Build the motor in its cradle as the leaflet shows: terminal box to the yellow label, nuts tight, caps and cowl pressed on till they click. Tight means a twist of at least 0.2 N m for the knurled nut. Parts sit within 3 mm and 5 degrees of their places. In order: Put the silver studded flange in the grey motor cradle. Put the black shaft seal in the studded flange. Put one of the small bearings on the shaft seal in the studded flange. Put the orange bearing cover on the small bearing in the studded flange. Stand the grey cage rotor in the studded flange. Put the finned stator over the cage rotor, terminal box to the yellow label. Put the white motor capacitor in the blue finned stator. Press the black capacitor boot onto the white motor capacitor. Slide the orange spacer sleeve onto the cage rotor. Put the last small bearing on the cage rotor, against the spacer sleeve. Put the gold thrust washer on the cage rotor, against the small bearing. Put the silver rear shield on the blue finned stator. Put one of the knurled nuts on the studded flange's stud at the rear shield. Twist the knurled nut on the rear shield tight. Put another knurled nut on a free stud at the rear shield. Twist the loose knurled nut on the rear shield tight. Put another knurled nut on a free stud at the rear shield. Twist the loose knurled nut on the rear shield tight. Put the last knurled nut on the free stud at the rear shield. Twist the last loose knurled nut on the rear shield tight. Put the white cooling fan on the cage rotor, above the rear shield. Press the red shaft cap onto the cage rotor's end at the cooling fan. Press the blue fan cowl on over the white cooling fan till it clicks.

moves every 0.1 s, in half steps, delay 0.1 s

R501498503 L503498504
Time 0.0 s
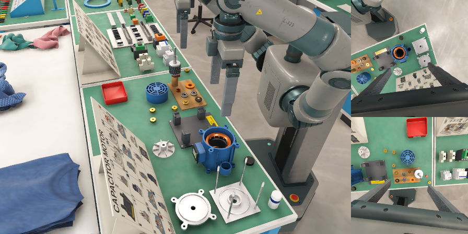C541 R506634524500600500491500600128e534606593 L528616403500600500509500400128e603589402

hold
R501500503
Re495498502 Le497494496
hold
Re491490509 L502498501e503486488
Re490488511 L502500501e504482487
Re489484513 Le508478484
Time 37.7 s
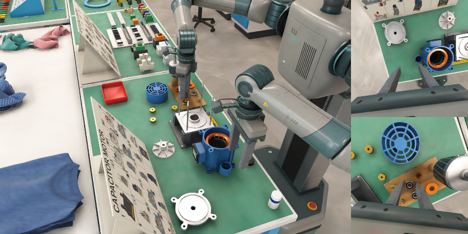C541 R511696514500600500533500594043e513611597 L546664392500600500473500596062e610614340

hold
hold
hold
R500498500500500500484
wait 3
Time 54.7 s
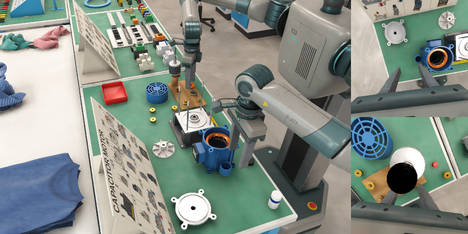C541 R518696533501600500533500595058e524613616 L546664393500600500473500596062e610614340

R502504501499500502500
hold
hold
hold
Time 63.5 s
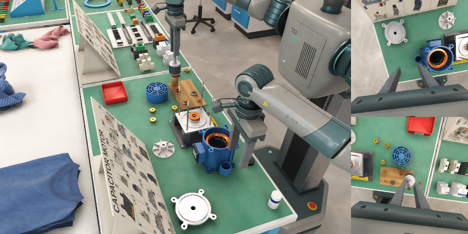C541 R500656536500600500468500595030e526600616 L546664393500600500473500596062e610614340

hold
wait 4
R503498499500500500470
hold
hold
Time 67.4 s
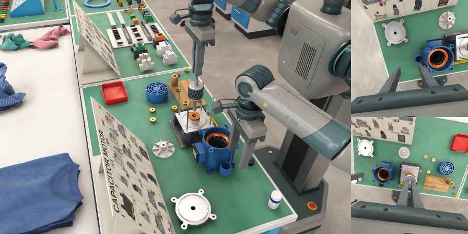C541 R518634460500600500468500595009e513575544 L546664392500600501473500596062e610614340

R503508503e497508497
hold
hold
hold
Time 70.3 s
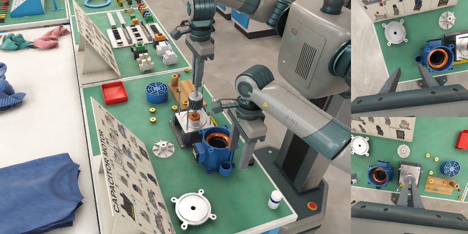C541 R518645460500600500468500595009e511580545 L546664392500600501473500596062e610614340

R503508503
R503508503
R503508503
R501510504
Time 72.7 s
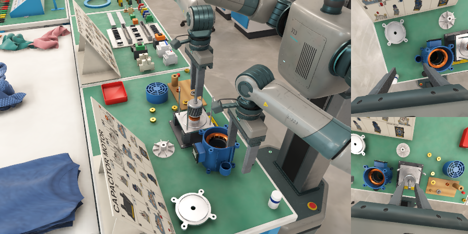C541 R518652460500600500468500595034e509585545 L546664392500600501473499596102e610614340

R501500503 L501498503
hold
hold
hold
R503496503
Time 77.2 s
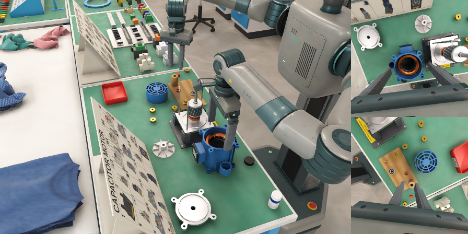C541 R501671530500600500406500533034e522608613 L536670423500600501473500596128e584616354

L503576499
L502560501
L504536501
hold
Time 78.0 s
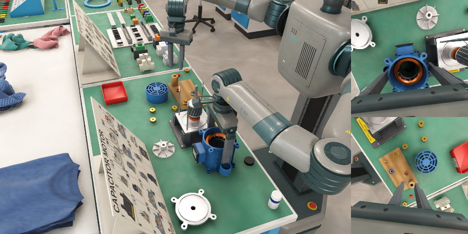C541 R501671530500600500406500533034e522608613 L536684423500600500473500596128e585625354

L503498499499500502460
L502498501500500500460
L502498501500500500490
L502498501500500500490
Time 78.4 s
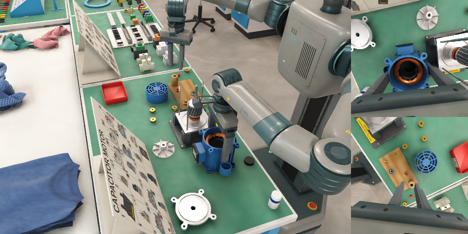C541 R501671530500600500406500533034e522608613 L536684423500600500473500596114e585625354

L502498501500500500490
L502496501
L502490501
L502484501
L502474501
L502464501
L502454501
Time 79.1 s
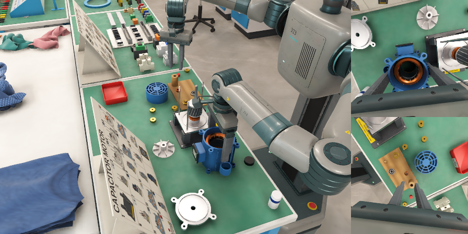C541 R501671530500600500406500533034e522609613 L536684423501600500473500596114e585624354

L500452500
L502446501
L502454501
hold
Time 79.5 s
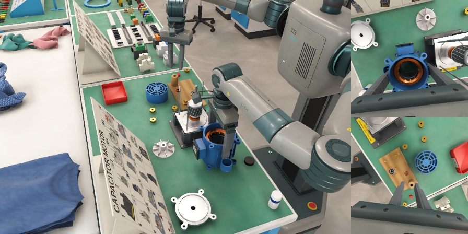C541 R501671530500600500406500533034e522608613 L536679423501600501473500596114e585622354

hold
hold
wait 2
L502470501
L502452501
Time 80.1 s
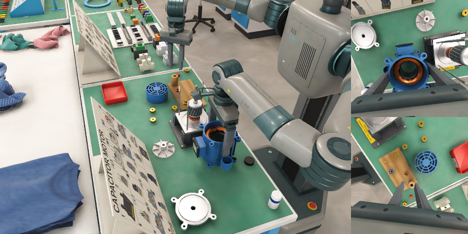C541 R501671530500600500406500533034e522608613 L536677423501600501473500596114e585620354

L501422503
L501398504499500504500e491438509
L500380506e491432509
L497374509499498504500e494406513
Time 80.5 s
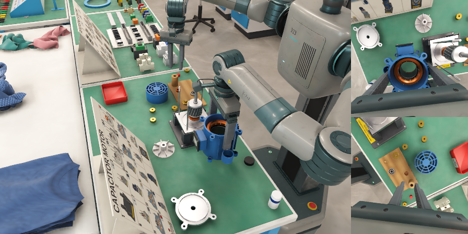C541 R501671530500600500406500533034e522608613 L536667423501600501473500596114e584616354

L497384509499482502500e495406515
L496400511499462502500e494416517
L497416514499444502500e495436515
L497426514499434502500e492446518
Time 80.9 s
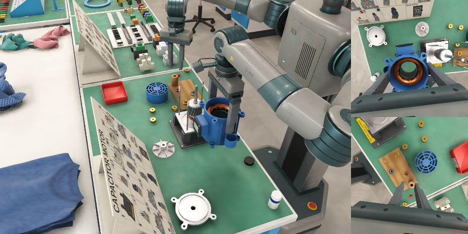C541 R501671530500600500406500533034e522608613 L535652424501600501462500592114e583603356

L496434513497430501500e492452516
L496438511497428501500e494452517
L496442513497426501500e494454517
L497442516499426502500e496452518
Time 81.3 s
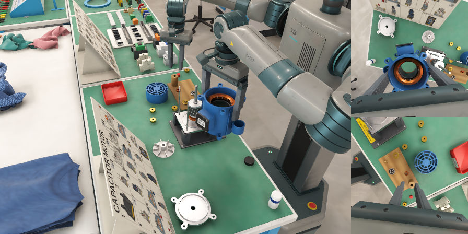C541 R501671530500600500406500533034e522609613 L534644426500600500430500571114e582595358

L497444516499426502500e496454518
L496448518499428502500e496456518
L494450517497428501500e493458521
L494452519497426501500e492458523
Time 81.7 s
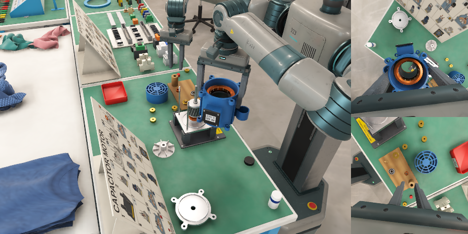C541 R501671530500600500406500533034e522608613 L533637429500600501407499537114e582589361

L493452521498426499500e492458525
L493454521498426499500e492460525
L493456521500428500500e494458525
L492458523498428499500e493458527
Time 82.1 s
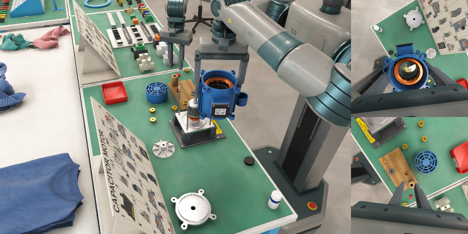C541 R501671530500600500406500533034e522609613 L531632432500600500400500497114e581583364

L492460525497428501500e492458529
L491460527498426499500e492458531
L490474528500424500500e492460531
L490464530500424500500
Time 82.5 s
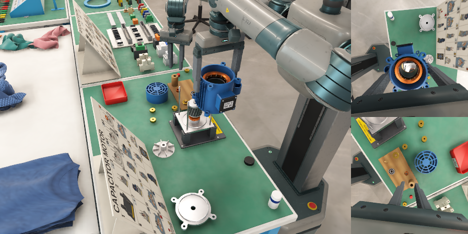C541 R501671530500600500406500533034e522609613 L530628436500600500409500458114e580577368

L490466530500426500500
L487462532500426500500
L487468532500426500500
L489472534500426500500
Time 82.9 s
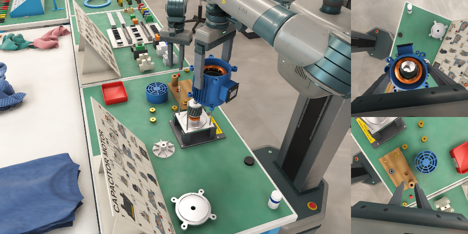C541 R501671530500600500406500533034e522609613 L527625440500600500434500425114e579571373

L488474536501428498500e487468540
L485474537501428498500e486468542
L485476537501428498500e487466546
L485476539500426500500e487466546
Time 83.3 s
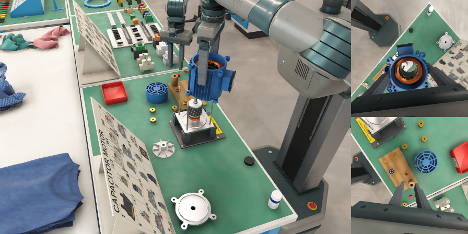C541 R501671530500600500406500533034e522609613 L525624446500600500469500405114e577566378

L484480543500426500500e485468550
L483482545500426500500e477480549
L482492549500434500500e471490549
L480504546500442500500e470498545
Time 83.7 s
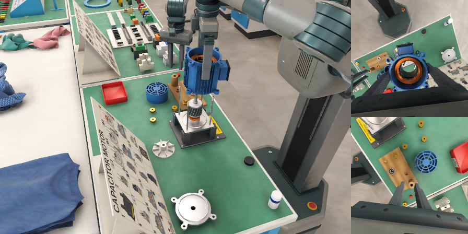C541 R501671530500600500406500533034e522609613 L521623453500600500510500400114e575561385

L485522537500462500500e472508533
L492538525e475518519
L498542512e479522506
L503538505e484524499
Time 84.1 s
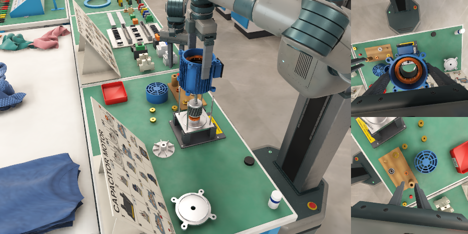C541 R501671530500600500406501533034e522609613 L518628458499600499530500405114e571561391

L506522502e490516499
L504506499e494510500
Le497504501
L504490499503498499500
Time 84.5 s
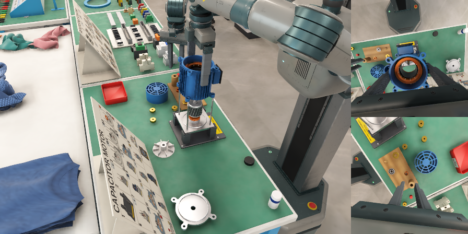C541 R501671530500600500406500533034e522608613 L518634459500600499530499405114e569564391

hold
hold
hold
hold
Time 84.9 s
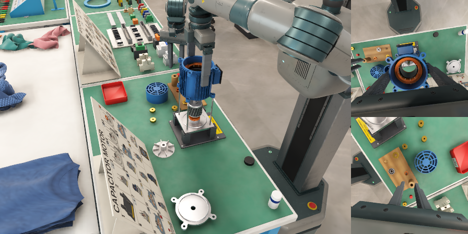C541 R501671530500600500406500533034e522609613 L518635459501600500531500405114e569565390

hold
L504486501501502498500
L504488501501502496500
L504498501
L504508499e492512499
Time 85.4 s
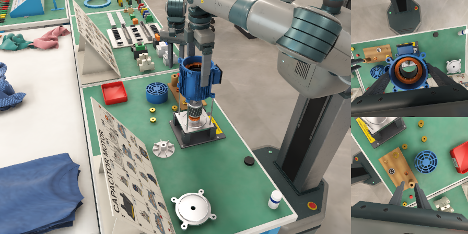C541 R501671530500600500406500533034e522609613 L518635459502600500531500405114e569565391

L504524499e491518495
L504536499e490524492
L504542499e487526496
L504546499e487528496
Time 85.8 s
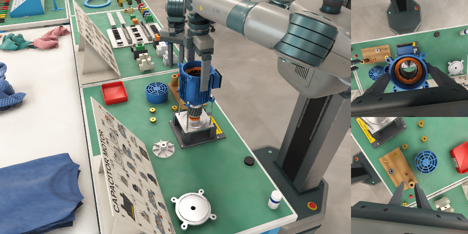C541 R501671530500600500406500533034e522609613 L518641459502600500531500405114e568567390

L504546499e484530497
L504546499e484530497
L504546499e487528496
L504544499e486528497
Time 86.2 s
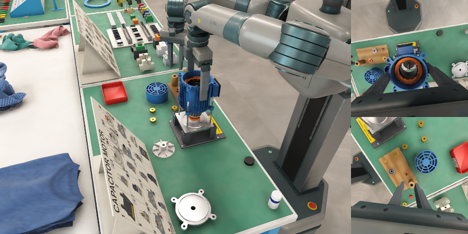C541 R501671530500600500406500533034e522608613 L518650459502600500531500405114e566572389

L504534499e488526498
L504522501e489520501
Le494512500
Le497504501
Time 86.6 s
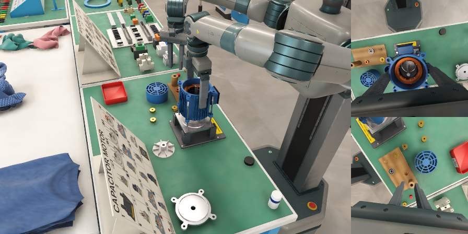C541 R501671530500600500406501533034e522608613 L518658459502600500531500405114e564576389

L504488499
hold
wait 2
L503486499503500499500
hold
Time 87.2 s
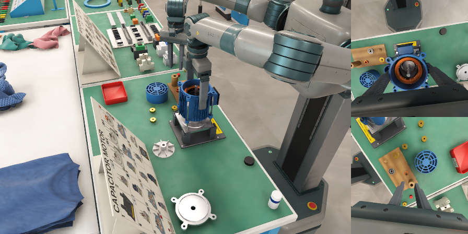C541 R501671530500600500406500533034e522608613 L518659459502600500531500405114e564576389

L504486499503498499500
L504486499503498497500
L504490499
L504494499
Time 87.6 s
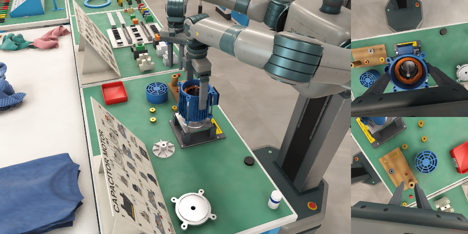C541 R501671530500600500406500533034e522608613 L518659459503600501531500405114e564577388

L504498499
L504500499e495506503
L504500499e495506503
L504500499e495506503
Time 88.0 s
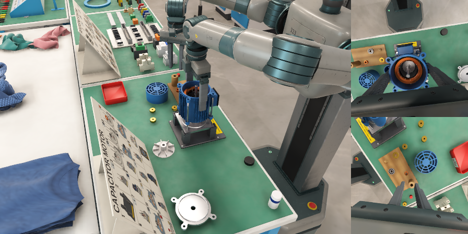C541 R501671530500600500406500533034e522608613 L518661459504600502531500405114e563578388

L504500499e495508503
L504500499e495508503
L504500499e495508503
L504500501e495508503
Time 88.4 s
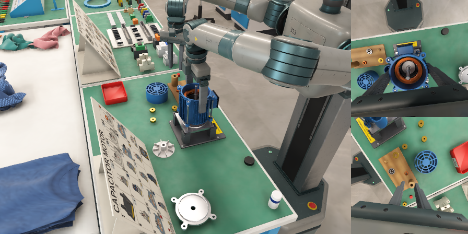C541 R501671530500600500406500533034e522608613 L518663459504600502531500405114e563579388

L504500501e495508503
L504500499e495510503
L504500499e496510501
L504500499e496510501
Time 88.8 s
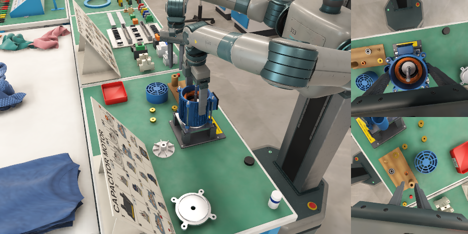C541 R501671530500600500406500533034e522608613 L518665459504600501531500405114e562580388

L504500499e496510501
L504500499e496510501
L504500499e496510501
L504500499e495508503
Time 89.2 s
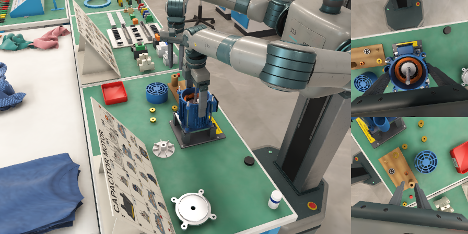C541 R501671530500600500406500533034e522608613 L518668459504600501531500405114e561582388

Le497506501
L503486499
hold
hold
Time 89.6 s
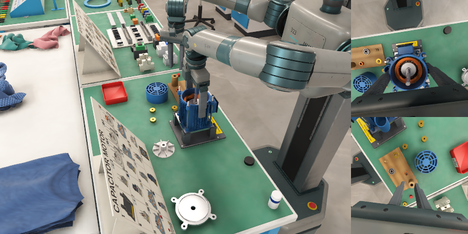C541 R501671530500600500406500533034e522609613 L518668459504600501531500405114e561582388

hold
hold
hold
L504498501502500501514
L504498501502500501512
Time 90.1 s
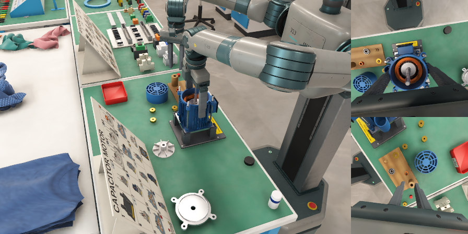C541 R501671530500600500406500533034e522609613 L518668459504600501532500405114e561582388

L504498499
hold
hold
L503498499
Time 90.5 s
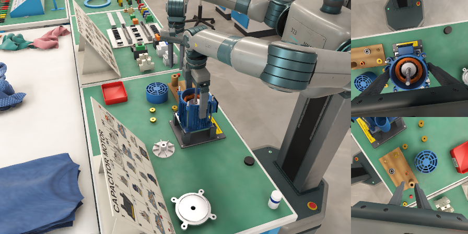C541 R501671530500600500406500533034e522609613 L518668459503600502531501405126e562582388

L504492499
L504472499
L504452499
L503426499
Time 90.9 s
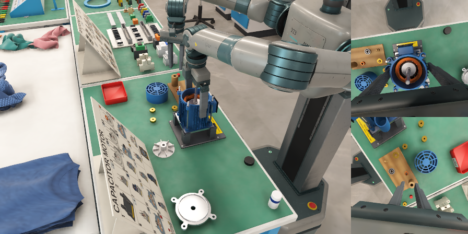C541 R501671530500600500406500533034e522609613 L519666459504600502532501405126e562582388

L505408497
L513396485
L523394470e538448481
L542406442
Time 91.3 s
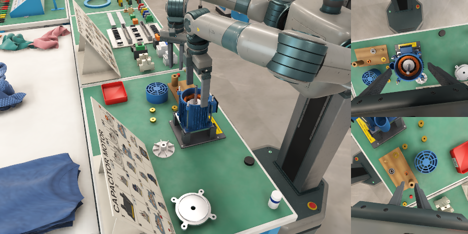C541 R501671530500600500406500533034e522609613 L519653458504600502531501405126e565576388

L562424415
L582452388499500502500
L594476369e607498388
L600498358497500501500
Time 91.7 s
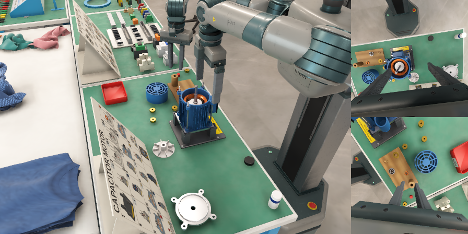C541 R501671530500600499406501533034e522608613 L528641445503600502531501405126e575570378

L603516355
L603528355
L603538355498500499500e634554391
L603546355497500501500e641560400
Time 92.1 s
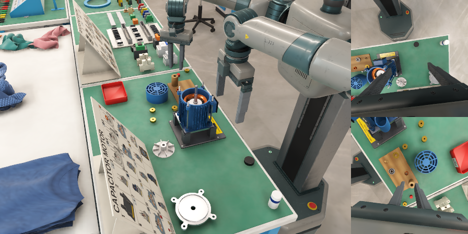C541 R501671530500600499406500533034e522609613 L543644423502600502531501405126e594573359

L603552357e647570408
L601560361497500501500e649578419
L600568365e650586430
L594580371497500501500e646592443
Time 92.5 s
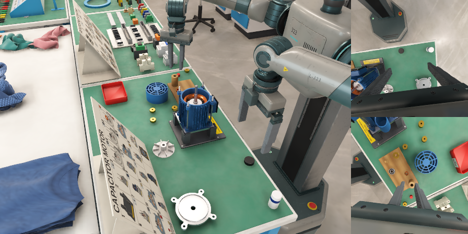C541 R501671530500600500406500533034e522609613 L559652400500600501531501405126e617583343

L589594380e642596455
L577608395e622590469
L564618416
L544608443
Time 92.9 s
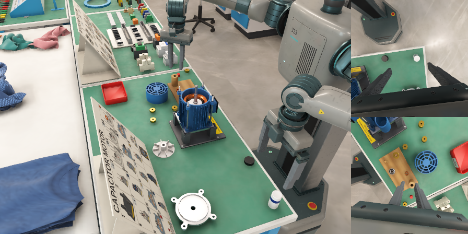C541 R501671530500600500406500533034e522609613 L572667382500600501531501405126e641598335

L528590467
L514560484
L506534494
L503514499
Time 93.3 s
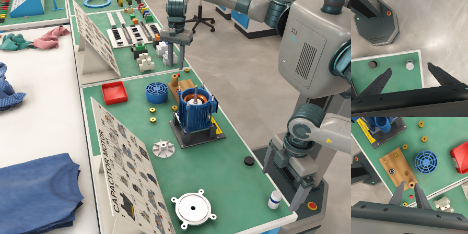C541 R501671530500600500406500533034e522609613 L576681376500600501531500405126e649607333

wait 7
L501498503
hold
hold
L501518503500500500460
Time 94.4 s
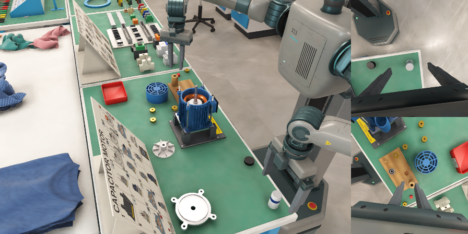C541 R501671530500600500406500533034e522609613 L576682376500600500531500405126e649607333

L502538501500500500460
L502550501500500500460
L502546501500500500460
L500530500499500502460
